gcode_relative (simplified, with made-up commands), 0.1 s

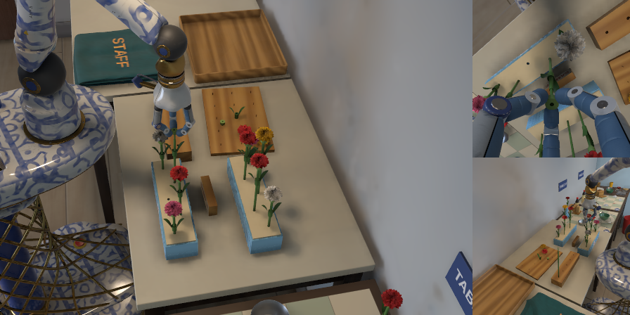R 278 -264 251, 0 0 -100, 100 8 0, 11, tips 0 -13 147, 12 7 146, -13 7 146. Base. Camera -184 -1195 1225, 40 57 -72, 84 -54 4

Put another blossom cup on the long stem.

G91 G1 X-0.7 Y-0.1 Z-2.3 A0.0 B0.0 C0.0 S0.0
